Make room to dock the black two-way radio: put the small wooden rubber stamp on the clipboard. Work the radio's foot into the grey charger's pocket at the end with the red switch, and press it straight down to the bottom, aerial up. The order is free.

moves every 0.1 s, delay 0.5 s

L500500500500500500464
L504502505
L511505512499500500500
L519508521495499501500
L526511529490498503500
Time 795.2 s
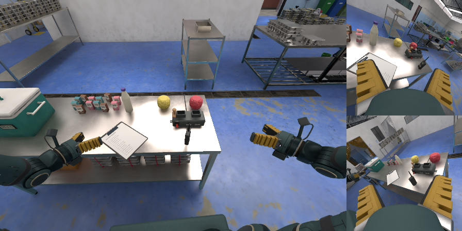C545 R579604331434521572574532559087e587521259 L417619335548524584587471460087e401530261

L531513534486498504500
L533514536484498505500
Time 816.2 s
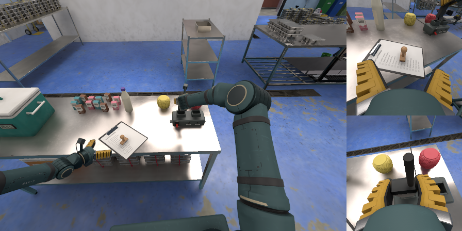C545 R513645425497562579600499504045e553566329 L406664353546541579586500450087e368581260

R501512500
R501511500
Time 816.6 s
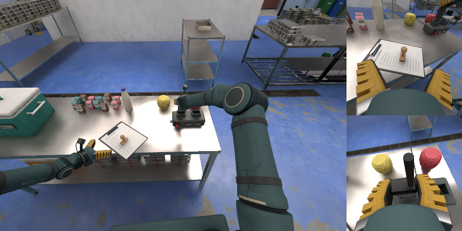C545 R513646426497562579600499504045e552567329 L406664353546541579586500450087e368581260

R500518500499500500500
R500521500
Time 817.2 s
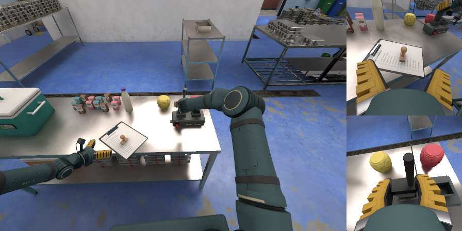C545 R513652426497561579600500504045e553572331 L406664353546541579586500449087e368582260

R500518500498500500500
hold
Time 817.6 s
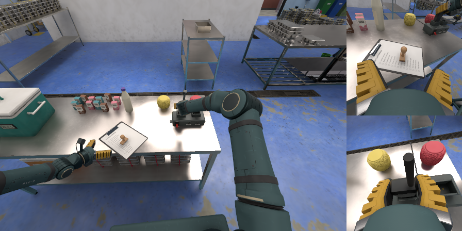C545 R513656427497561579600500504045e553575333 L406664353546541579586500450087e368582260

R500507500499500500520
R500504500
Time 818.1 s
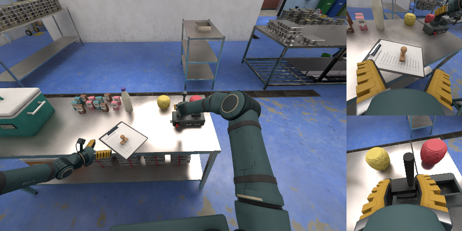C545 R513658427497561579600500504045e553577333 L406664353546540579586500449087e368582261

hold
R501499498
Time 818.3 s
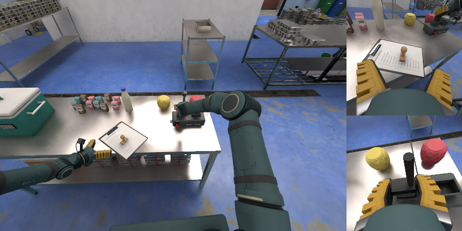C545 R513658426497561579600500504045e553576332 L406664353546541579586500450087e368582260

R501494493
R501489486
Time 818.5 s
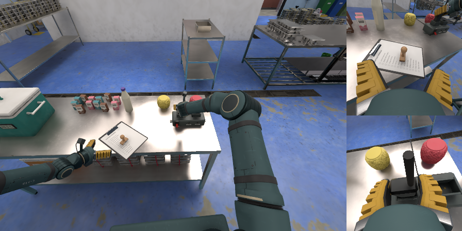C545 R513658426497562578600500504065e553576332 L406664353546541579586500449087e368581260

R501481476
R501476469500500500515
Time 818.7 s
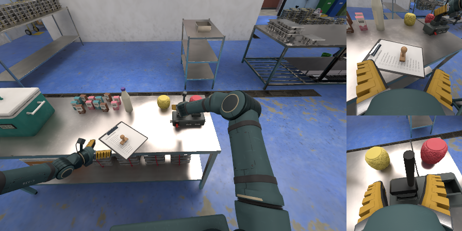C545 R513658426497562579600500504072e553577332 L406664353546541579586500449087e368581260

R501474467
R501475468
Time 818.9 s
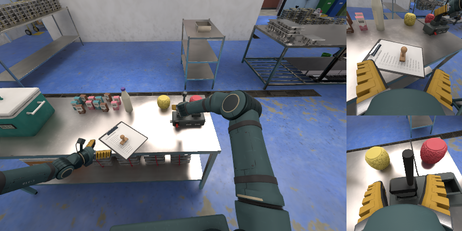C545 R514658425497562579600500504072e553576332 L406664353546541579586500449087e368581260

R501480475
R501486482
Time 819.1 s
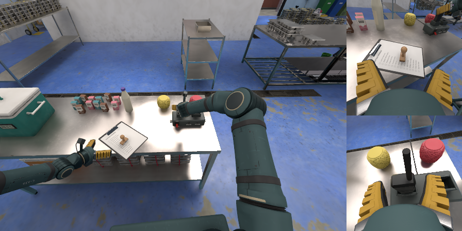C545 R514655421497562579600500504072e555573331 L406664353546541579586500449087e368581260

R500494491
hold
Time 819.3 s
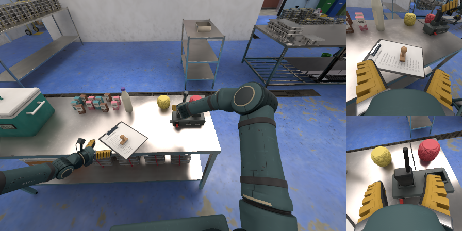C545 R514649414497561579600500504072e558567328 L406664353546541579586500449087e368581260

hold
hold
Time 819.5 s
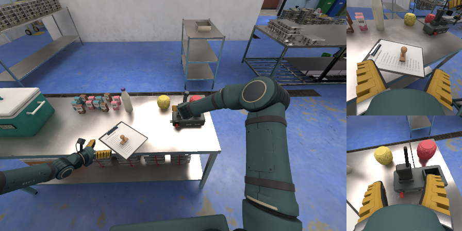C545 R514644408497561579600500504077e561560325 L406664353546541579586500449087e368581260

hold
hold
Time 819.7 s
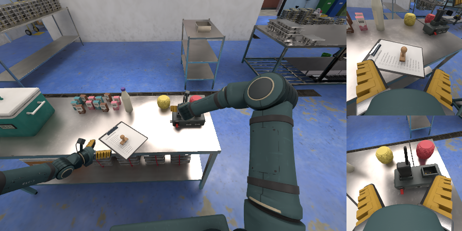C545 R514641405497561579600500504087e562556322 L406664353546541579586500449087e368581260

hold
hold
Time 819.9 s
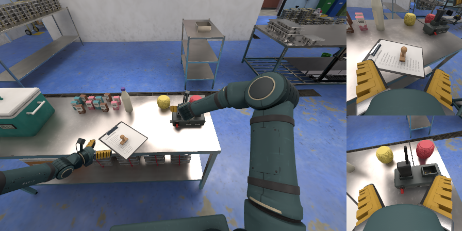C545 R514641404497562579600500504087e562555322 L406664353546541579586500449087e368581260

hold
hold
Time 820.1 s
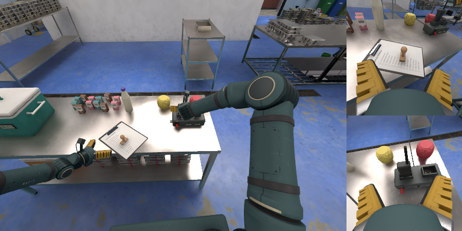C545 R514641404497562579600500504087e562556322 L406664353546541579586500449087e368581260

hold
hold
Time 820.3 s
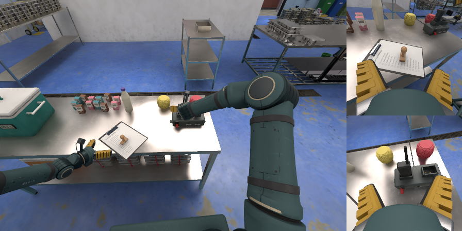C545 R514641404497562579600500504087e562556322 L406664353546541579586500449087e368581260

hold
hold
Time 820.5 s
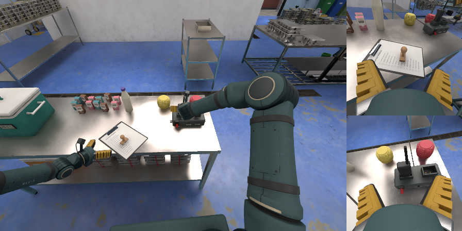C545 R514641404497562579600500504087e562556322 L406664353546541579586500449087e368581260

done
